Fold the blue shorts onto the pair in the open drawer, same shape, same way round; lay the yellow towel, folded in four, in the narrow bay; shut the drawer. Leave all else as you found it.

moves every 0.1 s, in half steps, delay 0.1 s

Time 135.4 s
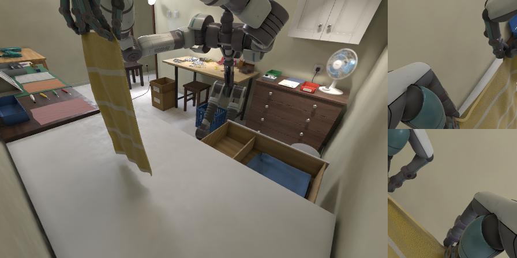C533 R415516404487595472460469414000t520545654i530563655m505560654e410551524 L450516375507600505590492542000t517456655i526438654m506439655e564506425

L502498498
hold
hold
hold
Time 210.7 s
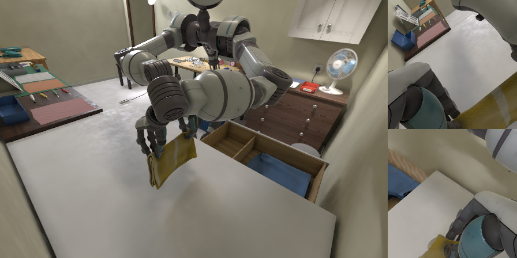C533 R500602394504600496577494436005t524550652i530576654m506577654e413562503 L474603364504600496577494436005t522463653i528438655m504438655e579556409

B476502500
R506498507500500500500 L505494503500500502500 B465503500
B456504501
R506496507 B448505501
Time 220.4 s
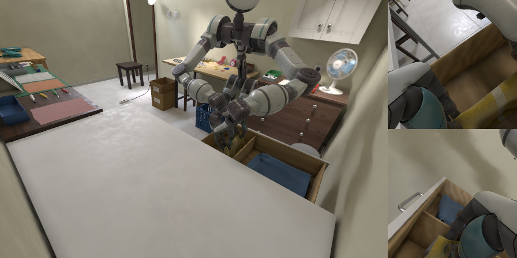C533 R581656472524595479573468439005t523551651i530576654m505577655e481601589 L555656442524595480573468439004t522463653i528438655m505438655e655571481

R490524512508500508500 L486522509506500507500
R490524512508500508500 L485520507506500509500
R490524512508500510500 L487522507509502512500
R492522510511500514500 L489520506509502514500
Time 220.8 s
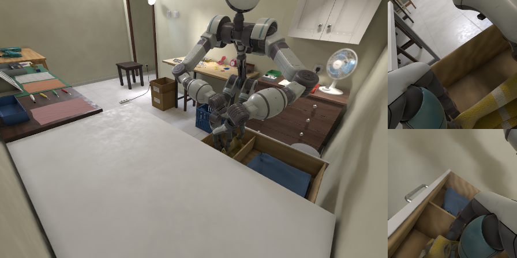C533 R578660474519597484574475438005t523551652i530576654m505577655e481601588 L553661444519597484574475438004t522463653i528438655m505438655e654575482

R496520509513500513500 L491520504512500516500
R496520509514500515500 L491520504512500516500
R492522510514500515500 L491520504512500516500
R492522510514498515500 L491518504512500516500
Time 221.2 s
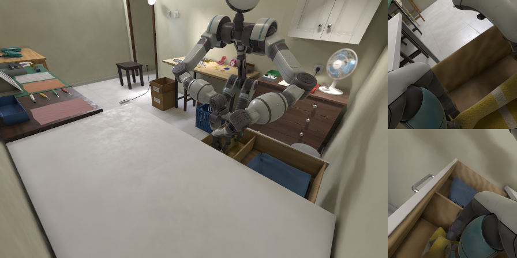C533 R576665476510599492576487436005t523550652i530575654m505577654e482598585 L550665446510599492576488436004t522463653i528438655m505438656e655579484

R494520510514498515500 L491518504512500516500
R496518509512500516500 L491520504512500516500
R495514507
R499506504503500503500
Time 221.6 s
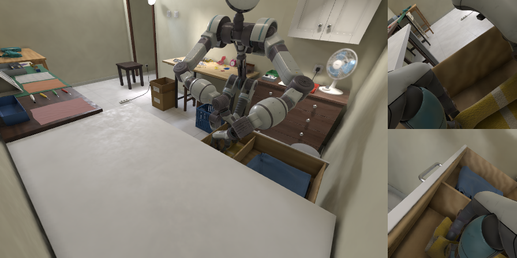C533 R574669478499600501577501436005t523550652i530575653m505576654e484595580 L548669448499600501577502436004t522462653i528437655m505438656e654584486

R500502502i499486496
hold
L498500498
Rt501522491i500486495m501491497
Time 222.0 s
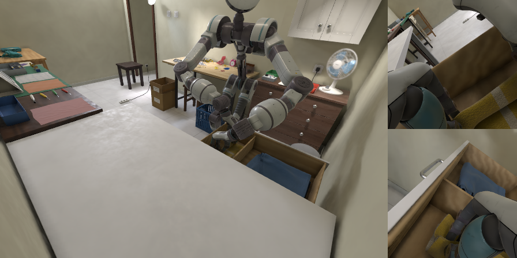C533 R574669478497600502577503436005t523550652i529574654m505576654e485595580 L548669448498600502577503436004t522462653i528437655m505438656e654584486

L498500498500500502500
R499504504503500503500 L496502501503500503500
R497508507508500507500e503486485 L493506504503500505500e494502499
R495510507508500510500e506484482 L491510504503500505500
R495510505508500510500 L490510502503500505500
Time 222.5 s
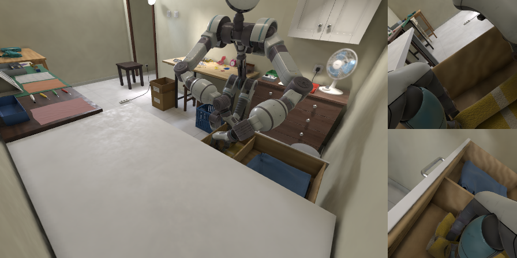C533 R573670479495600504576506436005t523550652i529574654m505576654e485594579 L547670448496600504577505436004t522462653i528437655m505438656e654585487

R495512507508500510500 L491512504506500507500
R495510505508500508500 L491508504506500507500
R495510507508500508500 L491508504504500507500
R495510507508500508500 L493508504503500505500
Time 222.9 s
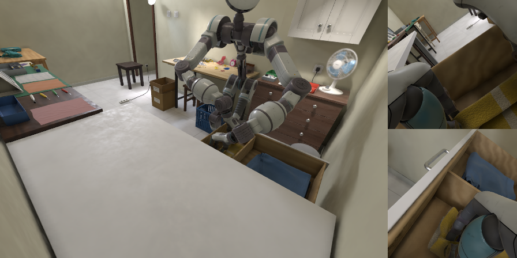C533 R572672480488599509576515436005t523549652i529574654m505575654e487592576 L546672450492599507576511436004t522462653i528437655m505438656e652587487

R497508505506500507500 L495508503503500503500
Lt502474492
hold
hold
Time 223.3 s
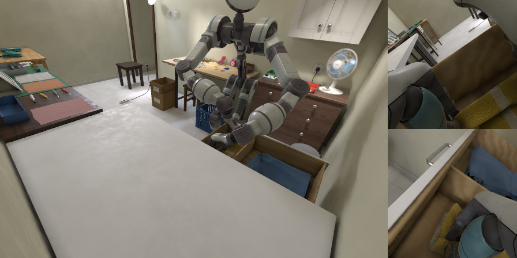C533 R571673481484598513575520437005t523549652i529574654m505575654e488591574 L545673451490599509576514436004t522462653i528437655m505438656e652588488

Rt501520492i500488496m501493497 Lt502476493i501518493m502508495
R502500502t500506497i500497498m501500499 L500498498t501486496i502505497m501498497
R502498502t499488500i500508500m500508500 L500496498t499499499i501489500m501488500
R500498502t498481501i500512501m500510500 Lt498504500i499482500m501485500
R500498502t499481501i501512501m500509500 L498498500t498506501i499482499m501485499
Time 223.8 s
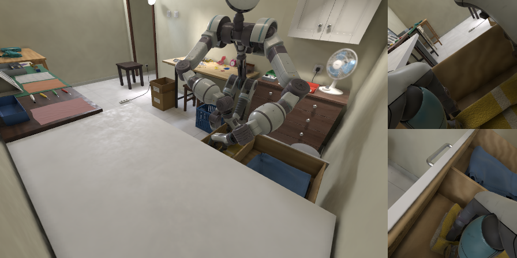C533 R571673481484598513575520437010t522546652i529576653m506578654e488590574 L545673450489599509576514436008t523461653i531433656m505433655e652588488

R498498500 L500496500t499506501i499486498m500489499
R500496498t500497500i500502500m500501500 L500496500t500502500i500496499m500495500
R500496498 Li500501500
R500496500 L500498500
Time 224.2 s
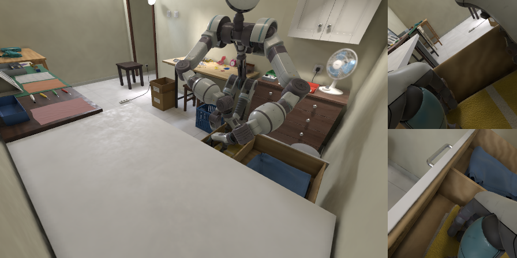C533 R571672481484598513575520437038t521528653i530587654m506587654e488590574 L544672450489599509576514436030t521467653i529415654m506417654e652588488

Rt500501500 L500496500
R500496500 L500496500
R500496500 L500496500
R500496500
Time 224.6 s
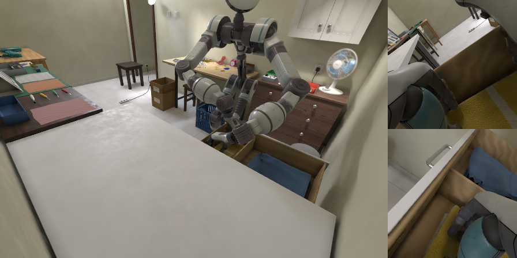C533 R571671481484598513575521437037t521529653i530587654m506586654e488590574 L544672450489599509576514436028t522466653i530418655m506417654e652588488

R500498500 L500496500
hold
R500498500
hold
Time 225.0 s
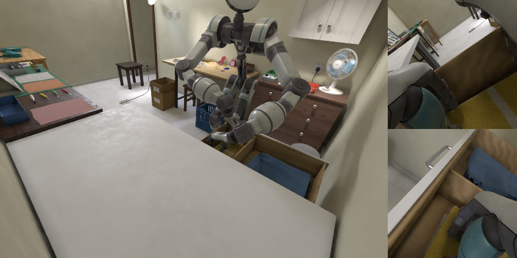C533 R571671481484598513575520437036t521530653i530587654m506586654e488590574 L544671450489599509576514436028t522466653i530418655m506417654e652587488

hold
R502480498 L504480499
R503458497498500498500 L506460499
R505444497497500497500e483476496 L507446496498500498500
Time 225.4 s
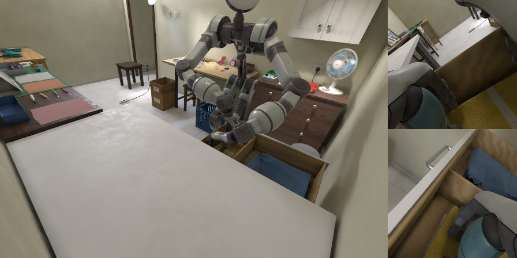C533 R571669481484598513575520437036t521530653i530587654m506586654e488589574 L545670450490599509576514436028t522466653i530418655m506417654e653587488

R503448497497500495500e483476498 L506450501
R503448495e485478497 L505448497498500498500
R503448495497500497500e487482497 L505448497500500498500
R505450497497500497500e489482496 L508452498500500498500
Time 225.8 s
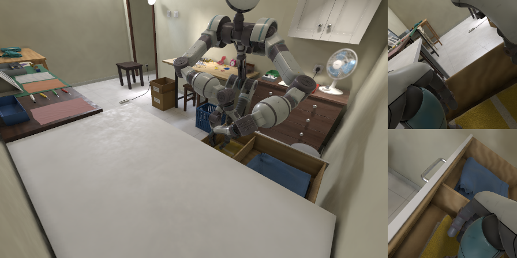C533 R572658480487599510575517436036t521530653i530587654m506586654e484584573 L546659450490599507576512436028t522466653i530418655m506417654e657582486

R500448498497502497500 L511450495500498498500
R478444513497514495500 L530448489499488496500e545462498
R452442531495526495500 L556448484499474494500
R437442540493532495500 L569446481497468497500
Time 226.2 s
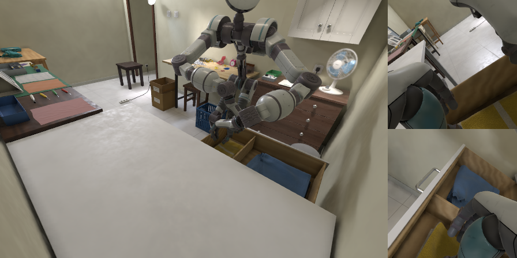C533 R571647480490599508573513433036t521530653i530587654m506586654e479581574 L549649449492600506578510439028t522466653i530418655m506417654e663576485

R438438542493534495500 L572444482497466497500
R438442542495534497500 L571448480499466496500
R437442540495532497500e442484560 L569448479499466496500
R437444540495532497500e445484559 L569448479499466496500
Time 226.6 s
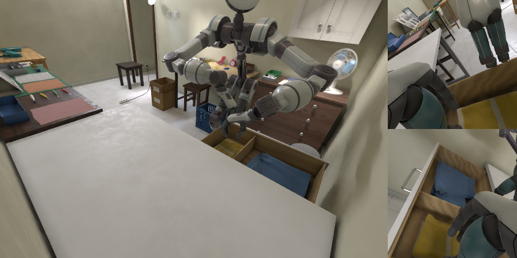C533 R559634489495600505556507417036t521530653i530587654m506586654e465579588 L564637445495600502591505459028t522466653i530418655m506417654e681566488

R437440540495534495500e450486560 L569446479499468494500
R440442542495534495500e454488559 L569448481499468494500
R443444537495530497500 L566450481497470495500
R464466524498520498500 L543470489500480498500
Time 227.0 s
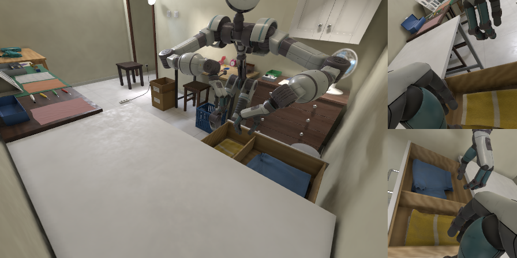C533 R546622497499600501534501406036t521530653i530587654m506586654e454576601 L578626440499600501598501482028t522466653i530418655m506417654e695554493

L515490495500492500500
R500504498
hold
hold
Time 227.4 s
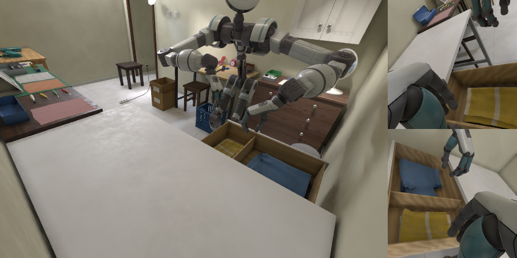C533 R541617500500600499526499403036t521530653i530587654m506586654e451576605 L584622438500600500600500491028t522466653i530418655m506417654e700550496

hold
R501498504 L501498504
L500498502
hold
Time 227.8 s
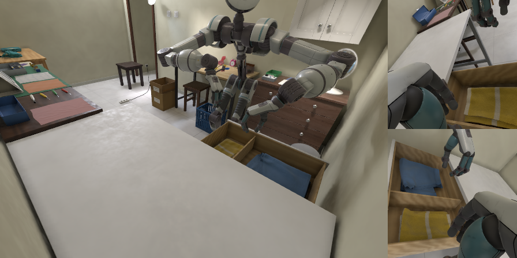C533 R541617501500600500526500403036t521530653i530587654m506586654e451576605 L584622439500600500600500491028t522466653i530418655m506417654e700550496

hold
hold
hold
L513502522499490506500t500497500i500504500m500503500
L526506543497482513500t500496500i500505500m500505500
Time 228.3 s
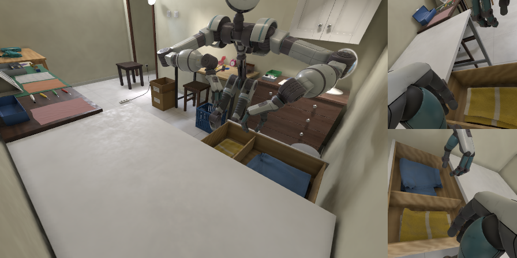C533 R541617501500600500526500403036t521530653i530587654m506586654e451575605 L584622439499600500600501492028t522466653i530418655m506418654e700550496

L535506556496476517500i500505500
R503498503 L535504558496476519500t500497500i500505500m500505500
L533506556498476519500t500497500i500505500m500505500
L532506554498478519500t500497500i500506500m500505500
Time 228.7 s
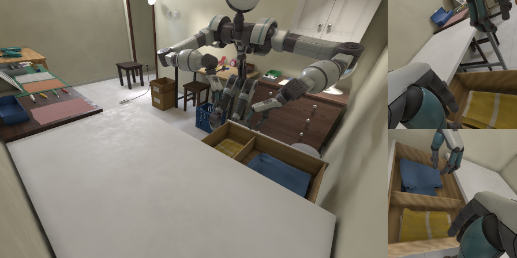C533 R541617501500600500526500403036t521530653i530587654m506586654e451575605 L590623450488599496599512508017t522462653i530424655m506424655e713539505

L532508554496478519500t500497500i500506500m500505500
L533508556496478519500t499497500i500506500m500505500
L533508556498476519500t499497500i500506500m500505500
L531508557498476519500t500496501i500505500m500505500
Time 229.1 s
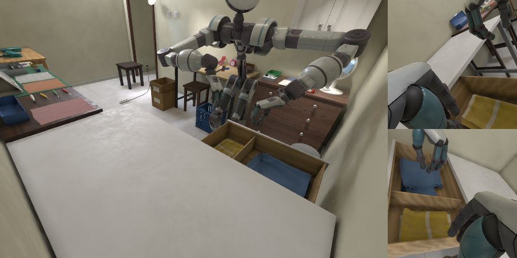C533 R541617501500600500526500403036t521530653i530587654m506586654e451576605 L597625461476597491594526524007t521458653i530432655m506430655e721525514

L529508557498478517500t500496501m500505500e515454530
L527510556496478517500t500495500e509458521
L523516550494480518500t500493500e502470510
L518522545491482516500t500495499i500502499e501494504
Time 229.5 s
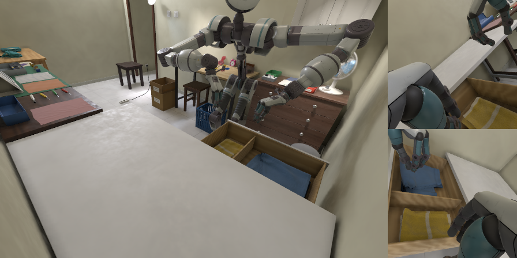C533 R541617501500600500526500403036t521530653i530587654m506586654e451576605 L603626472466593483584538539000t521453654i530435655m506436655e725515520

L515526542491484516500t501488496i500508497m500504498e500506498
L515528540491484514500t501493497i500505498m500502499
L515528542491482514500t501496499i500503499
L515528542491482514500t500498499m500499500
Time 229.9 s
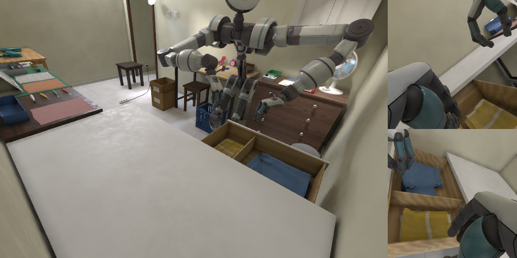C533 R541617501500600500526500403036t521530653i530587654m506586654e451576605 L606631480459587473574549546000t521450653i530436655m506438654e725514520

L515528542491482516500
L515530542489482515500i500502499
L515542542487484515500
L517558541485484518500
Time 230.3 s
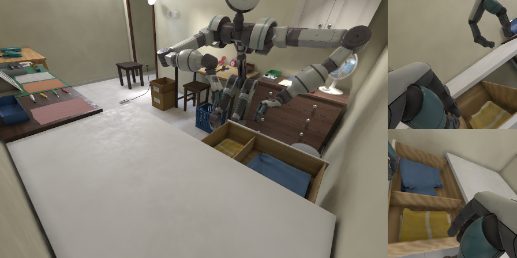C533 R541617501500600500526500403036t521530653i530587654m506586654e451576605 L609636489454580461561560551000t521450653i530436655m506437654e724521517

L515566542483484518500
L515568540483484516500
L509574531485486514500
L502582518488490511500
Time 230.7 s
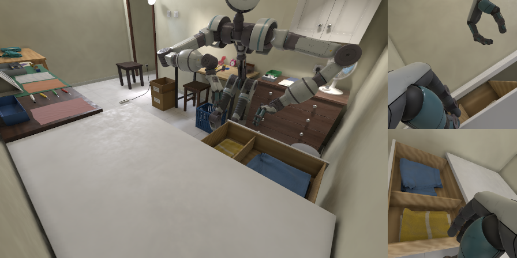C533 R541617501500600500526500403036t521530653i530587654m506586654e451576605 L612649496450568447547573550000t521450653i530435655m506437654e720541512

L498586509490492510500
L499582506490494508500e467596497
L499552504i500503499
L498518500498498500500
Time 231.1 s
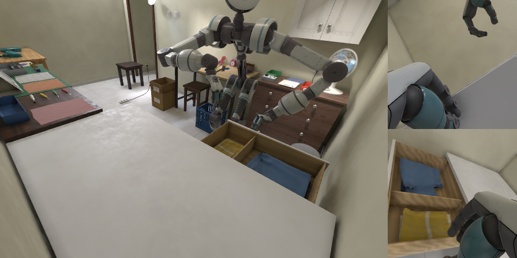C533 R541617501500600500526500403036t521530653i530587654m506586654e451576605 L612666498448560439539580546000t521450653i530435655m506437654e714563511

L500502500
hold
Li499503499
hold
L502500498
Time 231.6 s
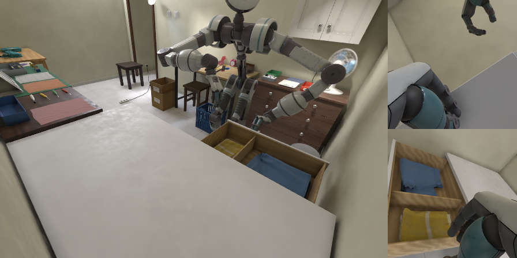C533 R541617501500600500526500403036t521530653i530587654m506586654e451576605 L612666498449560439539580546000t521450653i530436655m506437654e712566511

L501500496
Li500502499
hold
hold
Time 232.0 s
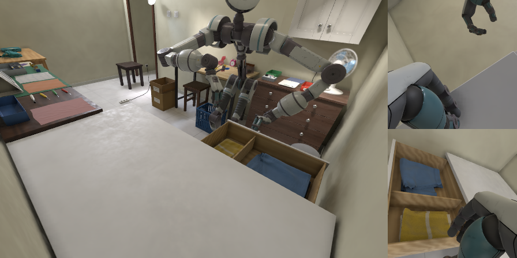C533 R541617501500600500526500403036t521530653i530587654m506586654e451576605 L613667497449560439539580546000t521450653i530435654m506437654e712566511

L492500492
L486500485
L483500479
L483500479
L483500479
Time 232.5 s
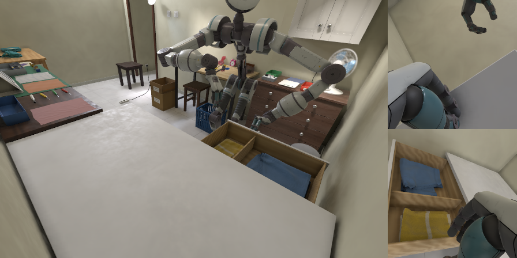C533 R541617501500600500526500403036t521530653i530587654m506586654e451576605 L610667495449560439539580546000t521450653i530435654m506437654e712566511

L483500479
L477502472
L474502467
L469502462
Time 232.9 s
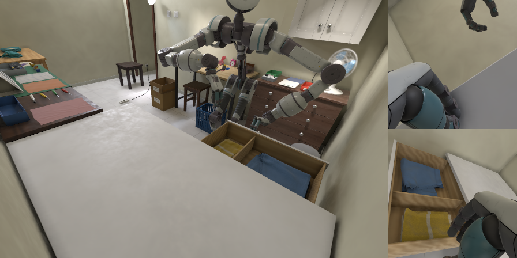C533 R542617501500600500526500403036t521530653i530587654m506586654e451576605 L608666492449560439539580546000t521452653i530437654m506441652e711567511

L466502456t501497499
L463502453
L461502453i501499500
L455502446
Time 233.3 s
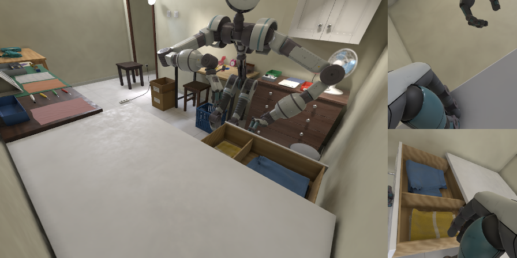C533 R541617501500600500526500403036t521530653i530587654m506586654e451576605 L603666486449560439539580546000t521452653i530438654m506441652e709568509

L449502437e476512483
L446502432i500499501e471512480
L444502432t500497499
L444502432
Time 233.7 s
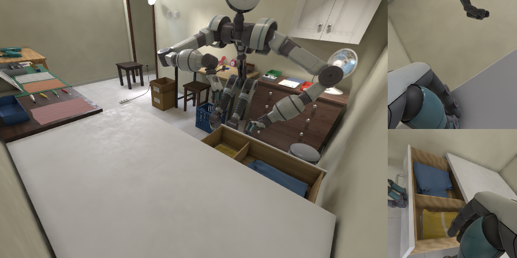C533 R541617501500600500526500403036t521530653i530587654m506586654e451576605 L594666476449560439539580546000t521452653i530438653m506442651e706570507

L447502434
L447502434
L447502434
L444502432i500498501
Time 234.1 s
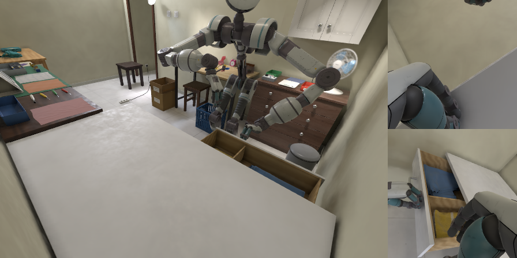C533 R542617501500600500526500403036t521530653i530587654m506586654e451575605 L585666464448560439539580546000t521453653i530438654m506442651e701573504

L444502432e463518481
L446502432e463516480
L447502434e463518481
L447502434t500497499i501497501e462520484
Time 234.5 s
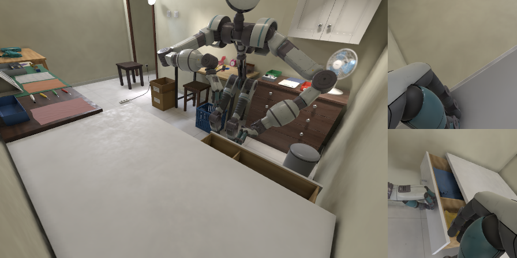C533 R541617501500600500526500403036t521530653i530587654m506586654e451575605 L575666453448560439539580546000t521453653i530439654m506442651e695577501

L447500434
L447500434500498500500
L447500436
L455500444
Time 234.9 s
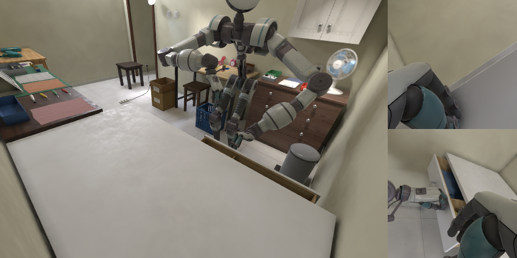C533 R541617501500600500526500403036t521530653i530587654m506586654e451575605 L565666441449560439539580546000t521453653i530439653m507442651e688581499

L463500455
L469500462
L469500464e473504488
L472500467
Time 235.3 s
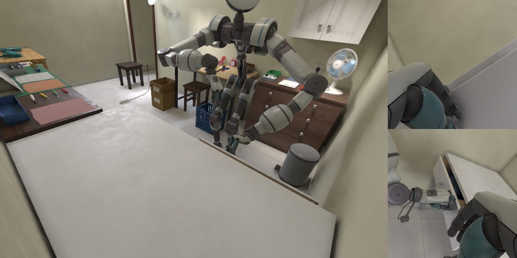C533 R541617501500600500526500403036t521530653i530587654m506586654e451575605 L559666433449560438538580546000t521453653i531439653m507442651e683584497

L477500472i500496501
L480500476
L480500476
Lt500497499
